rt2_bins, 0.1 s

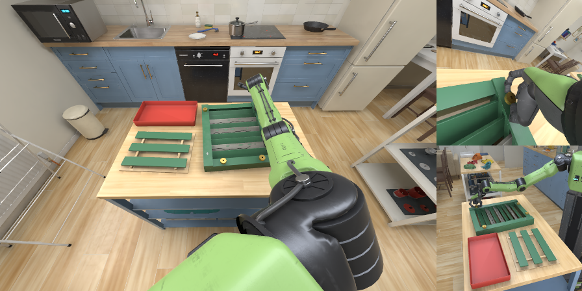R 552 -625 52, 0 0 -100, 20 -98 0, 6, tips 4 32 106, 30 61 108, 6 44 73, -10 41 65. Base. Head -35 52. Camera 112 -43 585, 51 -35 -79, -57 -82 0

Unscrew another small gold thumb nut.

0 128 128 128 128 128 128 225 131 127 128 125 130 128 128 128 128 128 128 128 128 128 128 128 128
